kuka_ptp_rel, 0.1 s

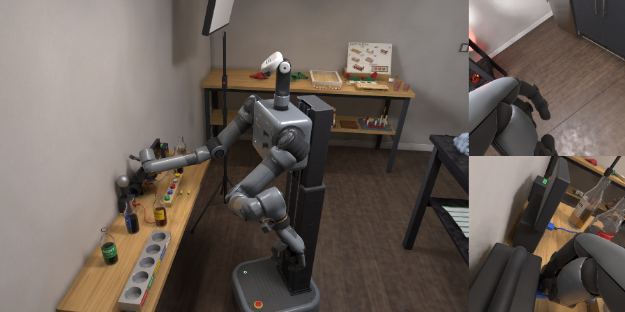R joints 38 9 -1 51 -23 -103 133, 612 -377 55, 18 -11 -98, -59 -81 -2, 0, tips 17 49 121, 24 56 125, 6 47 123, -13 42 57. L joints 47 0 74 114 -70 -104 61, 257 581 250, 27 3 -96, 85 -49 22, 10, tips 17 -28 108, 26 -65 109, 6 -44 75, -13 -41 67. Torso joints 717. Base. Camera 632 1293 1084, -24 -84 -49, -96 28 1

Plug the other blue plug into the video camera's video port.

R: SET_thumb({thumb_x 0.0, thumb_y 1.0, thumb_z -1.0})
R: SET_index({index_x 0.0, index_y -1.2, index_z -1.1})
L: PTP_REL {A1 0.00, A2 -0.05, A3 -0.03, A4 0.09, A5 -0.03, A6 -0.02, A7 -0.02}
L: GRIP(9.9)
